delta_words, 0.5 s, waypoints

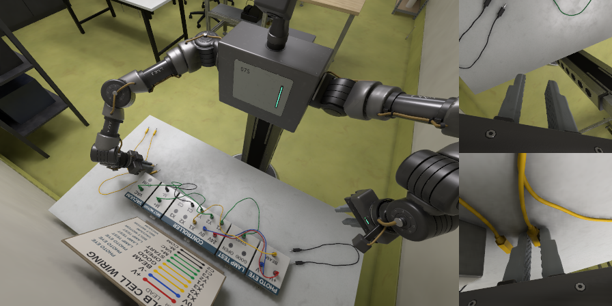R -380 931 503, 49 83 26, -47 0 88, 13. L 330 555 156, -9 96 27, -46 -28 84, 26. Base. Camera 946, 2 84 53, 100 -3 0

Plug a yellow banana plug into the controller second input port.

R right 6 up 72 tipnear 1 ccw 1 close 13 L right 0 B500500500
